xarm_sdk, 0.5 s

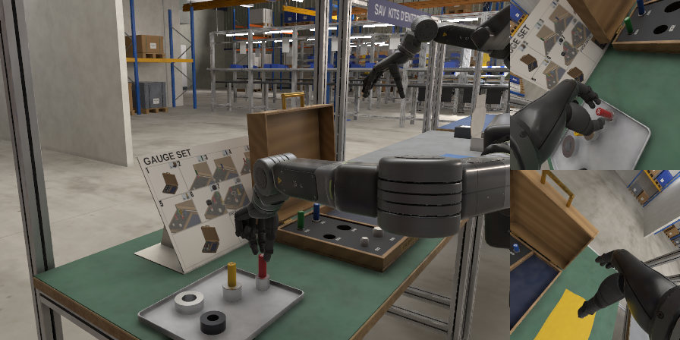R 435 -332 390, 0 0 -100, 100 0 0, 96, tips 15 -12 123, 21 106 124, 4 106 125, -13 107 122, -28 104 102. L 489 328 91, 0 0 -100, -81 59 0, 27, tips 15 -25 124, 24 -68 125, 6 -67 126, -10 -41 66, -22 -39 59. Base. Camera 44 1071 473, 51 -83 -23, -85 -53 0
right.set_servo_cartesian([435.2, -332.4, 390.3, -179.9, -0.1, 90.0])
right.set_gripper_position(850)
right.move_thumb(14.9, -12.0, 123.1)
right.move_index(21.1, 105.6, 124.2)
right.move_middle(3.9, 106.3, 125.3)
right.move_ring(-12.6, 106.7, 121.6)
right.move_little(-28.2, 104.3, 102.2)
left.set_servo_cartesian([488.7, 327.5, 90.9, 180.0, 0.1, -126.3])
left.set_gripper_position(241)
left.move_thumb(15.5, -25.2, 124.4)
left.move_index(24.1, -67.7, 125.4)
left.move_middle(6.4, -67.1, 125.8)
left.move_ring(-10.2, -40.5, 65.8)
left.move_little(-21.9, -39.5, 59.1)
base.move(0.0, 0.0, 0.0)

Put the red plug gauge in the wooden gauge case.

right.set_servo_cartesian([435.6, -332.3, 389.9, -179.9, -0.2, 90.0])
left.set_servo_cartesian([489.0, 328.6, 49.3, 180.2, 0.1, -126.3])
left.set_gripper_position(98)
left.move_thumb(14.6, -32.4, 124.4)
left.move_index(24.2, -58.2, 125.5)
left.move_middle(6.4, -56.6, 124.8)
left.move_ring(-10.3, -40.6, 65.9)
left.move_little(-21.6, -39.5, 59.1)
